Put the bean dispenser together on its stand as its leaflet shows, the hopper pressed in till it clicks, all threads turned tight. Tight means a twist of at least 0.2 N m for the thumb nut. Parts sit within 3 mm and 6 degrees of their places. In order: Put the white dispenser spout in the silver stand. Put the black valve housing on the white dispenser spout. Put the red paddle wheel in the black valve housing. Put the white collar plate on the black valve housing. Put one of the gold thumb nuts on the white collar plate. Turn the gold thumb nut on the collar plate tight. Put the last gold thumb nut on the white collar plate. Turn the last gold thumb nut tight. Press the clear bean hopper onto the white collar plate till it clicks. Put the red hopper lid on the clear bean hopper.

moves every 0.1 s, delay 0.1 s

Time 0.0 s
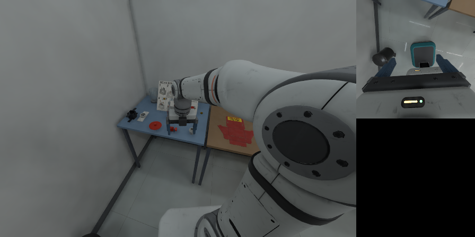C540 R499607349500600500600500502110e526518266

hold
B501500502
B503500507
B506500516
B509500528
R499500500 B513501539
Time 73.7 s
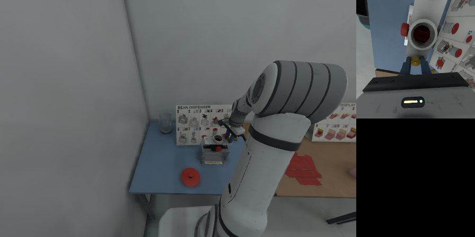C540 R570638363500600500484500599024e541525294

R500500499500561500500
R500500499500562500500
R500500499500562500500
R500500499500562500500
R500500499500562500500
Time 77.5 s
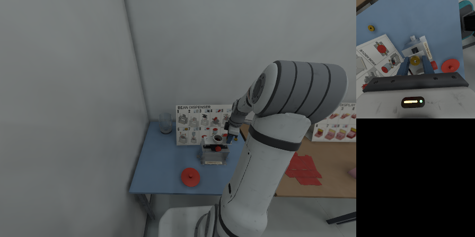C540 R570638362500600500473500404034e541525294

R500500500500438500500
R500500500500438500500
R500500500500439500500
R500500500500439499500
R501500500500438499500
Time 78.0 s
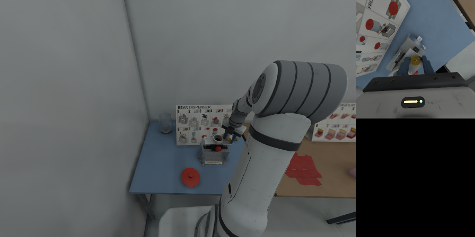C540 R570638363500600500575500434034e541525294

R500500500500438500500
R500500500499438500500
R500500500499439500500
R500500500500439500500
R500500499500438500500
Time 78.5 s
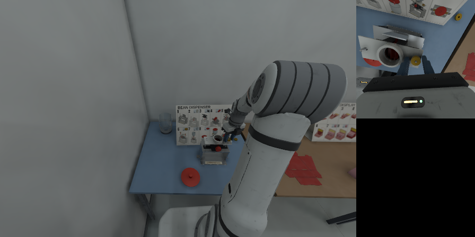C540 R570638363500600499592500538034e541525294

R500500499500438500500
R500500500500438500500
R500500500500440500500
R500500500500447500500
R500500500500457500466
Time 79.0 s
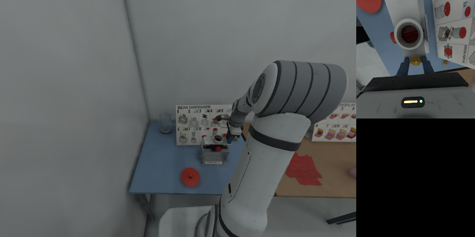C540 R570638362500600499507501600034e541525294

R500500500500472500500
R500500500500486500500
R500500500500495500500
hold
hold
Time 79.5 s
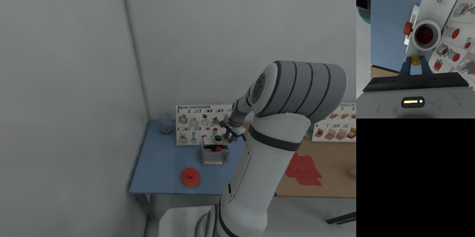C540 R570638363500600499462501593024e541525294

R500500500500500500500
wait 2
R500500500500524500500
R500500500500549500500
R500500500500561500500
R500500499500562500500
R500500499500562500500
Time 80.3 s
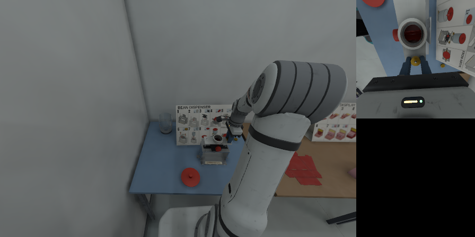C540 R570638363500600499517501599024e541525294

R500500499500561500500
R500500499500561500500
R500500499500562500500
R500500499500562500500
R500500498500562500500
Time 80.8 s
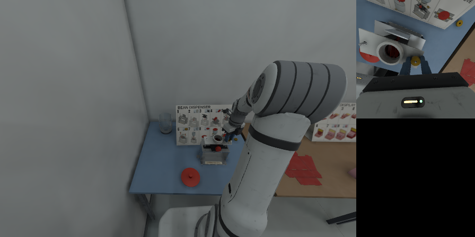C540 R570638363500600499596500528024e541525294

R500500498500562500500
R499500498500562500500
R499500499500562500500
R499500499500562500500
R499500499500562500500
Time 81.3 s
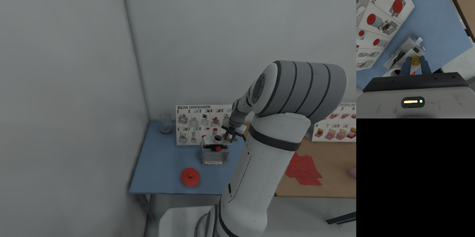C540 R570638363500600500567499426024e541525294

R499500499500561500500
R499500499500561500500
R499500499500560500500
R499500499500552500500
R500501499500541500500
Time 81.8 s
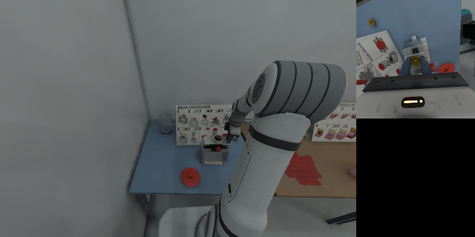C540 R570638363500600499465499406025e541525294

R500501499500530500500
R499501499500523500500
R499501499500515500500
hold
hold
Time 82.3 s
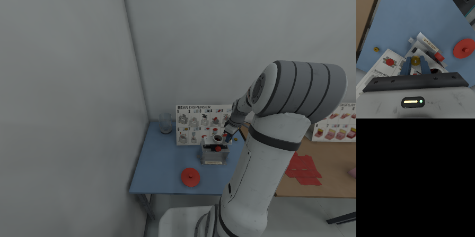C540 R570638363500600499424500436023e541525294

R499501499500510500500
R499501499500519500500
R499501499500524500500
R499501500500525500500
R499501500500526500500
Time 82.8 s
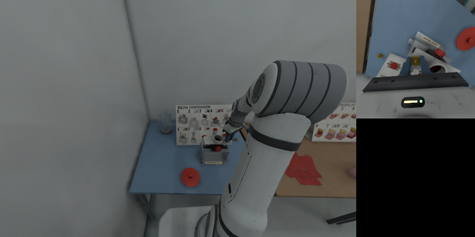C540 R570638363500600500412500453023e541525294

R499501500500525500500
R499501500500525500500
R499501500500525500500
R499501500501522500500
R499501500501517500500
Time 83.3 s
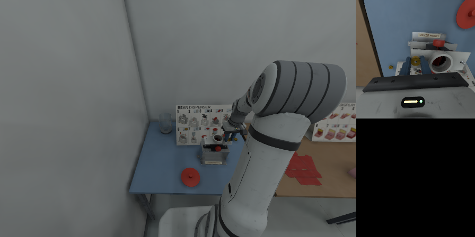C540 R570638363500600499400500494024e541525294

R499501500500510500500
hold
hold
R500501501500500500512
hold
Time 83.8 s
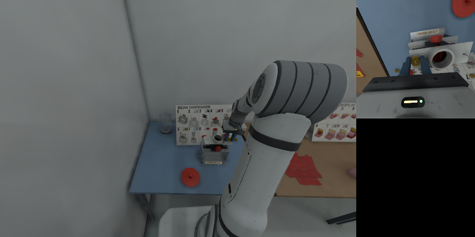C540 R570638362500600499401500510024e541525294

hold
hold
hold
hold
R499499500
R499489500
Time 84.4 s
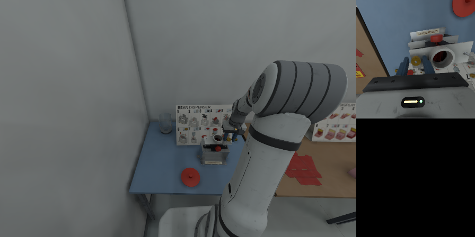C540 R570638363500600499401500511036e541525294

R502480504500497500511
R516480520500484500500
R530489538500469500500
R539503549500460500500
R542512548500457500500
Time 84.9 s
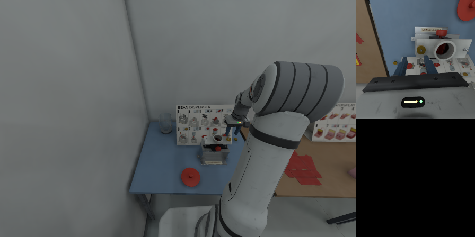C540 R576631370500600499401500488047e544526298

R542523542500456500500
R543533537501455500500
R542543530501455500500
R539548524501456499500
R532553520501458499500
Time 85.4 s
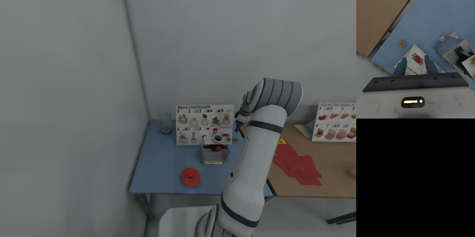C540 R599644391499600499440499420047e559543319

R524553518501460499500
R515545514501469500500
R508534509500480500500
R504521504500490499500
R501513502501495499500
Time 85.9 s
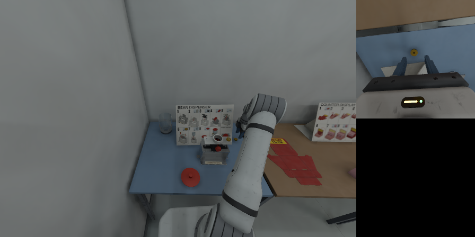C540 R610668399499600499496499400047e569561332

R500507500
R500504499
R500502500
R500501500
hold
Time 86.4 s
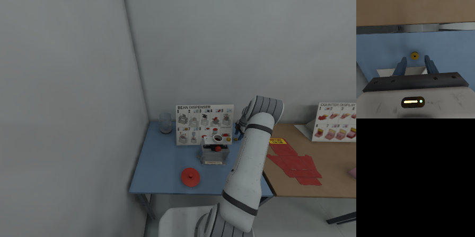C540 R611673399500600500501500400047e570563333

hold
R499510501500496500500
R498520502500491500500
R498524501500492500500
R499519501
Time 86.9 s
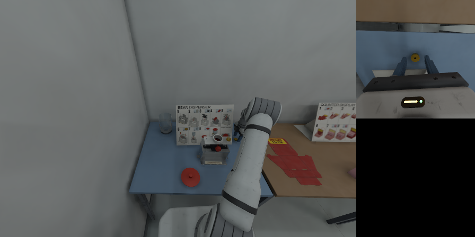C540 R610678400500600500508500400047e571565335

R500511499
R500504500500500500500
hold
R500500500500500500460
R500500500500500500460
R500500500500500500460
hold
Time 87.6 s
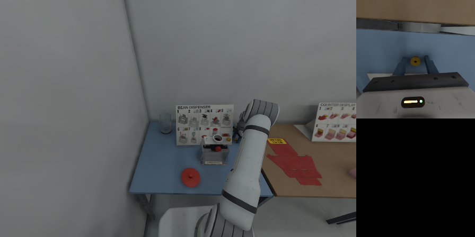C540 R610682400500600500510500400047e571568336

R500500500500500500462
hold
hold
hold
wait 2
R501488499500498500500
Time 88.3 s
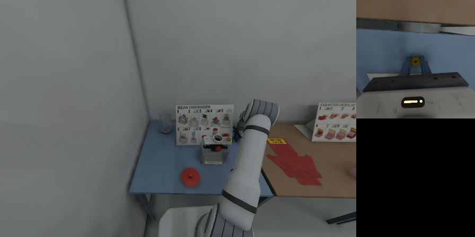C540 R610682400500600500510500400024e571568336

R501475496500494500500
R504459485500481500500
R505451475500467500500
R501448470500459500500
R493451470499456500500
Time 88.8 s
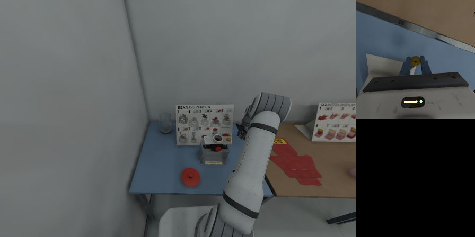C540 R611665393500600501543501410024e569558329

R481456474499454500500
R470460478499454500500
R460463482499454500500
R454465484499454500500
R449468486499454500500
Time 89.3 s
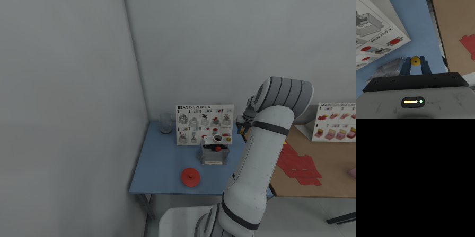C540 R597643381500600500595500470024e558539314

R447470487500454500500
R449474488500454500500
R452478489499454500500
R457483490499454500500
R461487490499455501500
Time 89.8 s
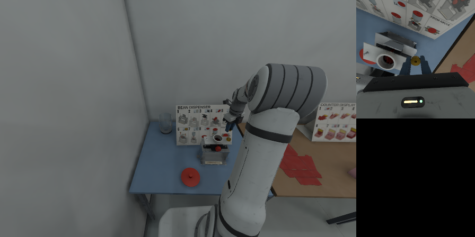C540 R571629375501600500586499551024e543527300

R466490490500455501500
R469492491500454501500
R472495491500454500500
R475497491500454500500
R477500491500455500500
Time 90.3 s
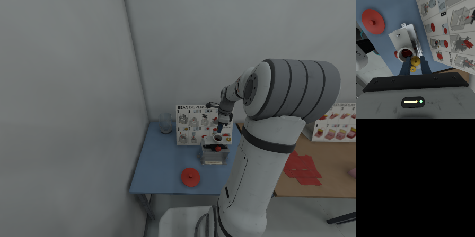C540 R554625371500600500520500598024e535523292

R479502491500455500500
R480504491499454500500
R481504491499454500500
R481504492500455500500
R482505492500457501500
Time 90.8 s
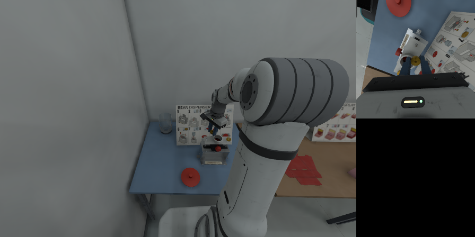C540 R544627366501600499441501581024e532522288

R485507493500463501500
R489509495500472500500
R494509497500485500500
R498508499500494500500
R500506500
